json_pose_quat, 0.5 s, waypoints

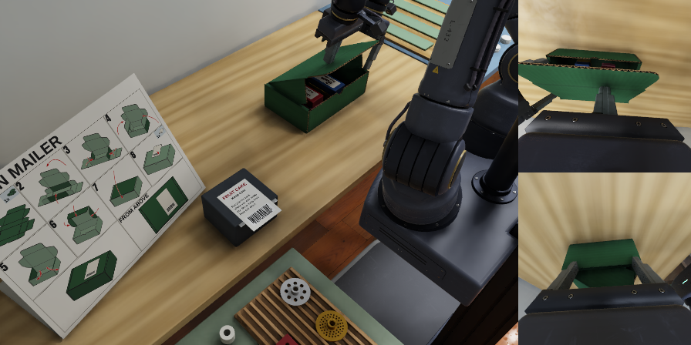R 475 -148 83, -1 43 -90, -100 -1 0, 102. L 429 11 177, 20 0 -98, 0 100 0, 0. Base. Camera -149 773 808, 49 -45 -74, -68 -73 0
{"right": {"position": [0.475, -0.148, 0.083], "rotation": [0.155, -0.692, 0.687, 0.158], "gripper": 0.102}, "left": {"position": [0.429, 0.011, 0.177], "rotation": [0.101, 0.002, 0.995, 0.000], "gripper": 0.000}, "base": [0.000, 0.000, 0.000]}

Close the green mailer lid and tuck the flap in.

{"right": {"position": [0.473, -0.148, 0.067], "rotation": [0.148, -0.690, 0.693, 0.147]}, "left": {"position": [0.365, 0.012, 0.094], "rotation": [0.061, 0.002, 0.998, 0.002]}}
